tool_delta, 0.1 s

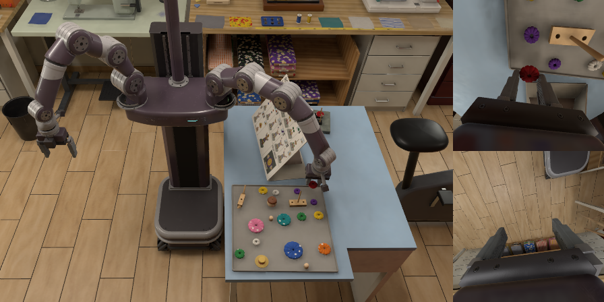R -626 1126 976, 0 100 0, 100 0 1, 94. L 389 1304 983, 2 98 22, -100 0 7, 38. Base. Camera 1374, 1 75 66, 100 -1 0

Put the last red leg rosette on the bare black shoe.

R500500500500500500500 L454486479497499498490 B500500500
